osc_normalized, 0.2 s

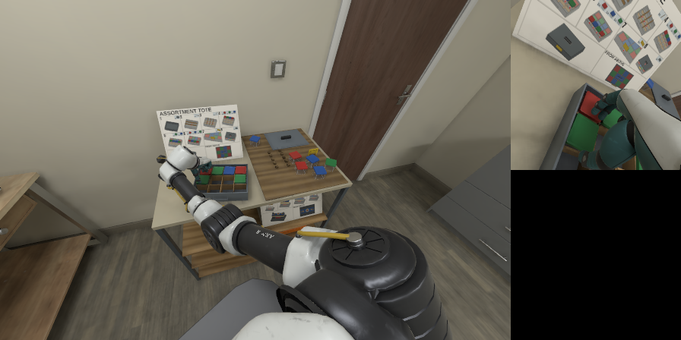R 658 -224 78, -5 -4 -100, 71 -70 -1, 59, tips 15 10 125, 24 84 126, 6 83 126, -10 41 65, -21 40 59. Base. Head -40 43. Camera 63 -55 661, 55 -46 -69, -64 -77 1

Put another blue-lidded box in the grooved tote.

[-0.004, 0.000, 0.118, 0.000, 0.000, 0.000, -0.24, 0.000, 0.000, 0.000, 0.000, 0.000, 0.000, 0.000, 0.000, 0.000, 0.000, -0.006, 0.000, -0.001, -0.007, 0.000, 0.000, 0.000, 0.000, 0.000, 0.000]
